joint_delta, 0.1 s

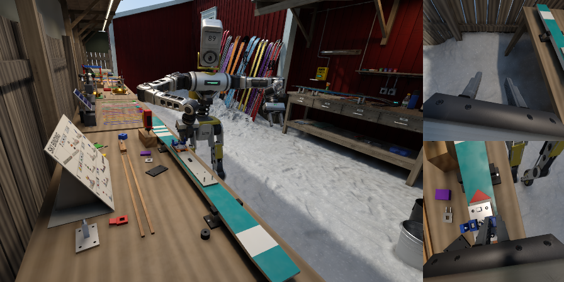R joints 75 54 -85 95 -84 103 -140, 379 -286 122, -41 -1 -91, -3 100 0, 13. L joints 95 48 -98 103 -117 55 -131, 575 171 224, 62 -18 -76, -28 -96 0, 50. Torso joints 459. Base. Camera 1368 -633 515, -83 43 -36, 44 90 6

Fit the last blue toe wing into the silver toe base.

R499500500500499499500510 B500500500
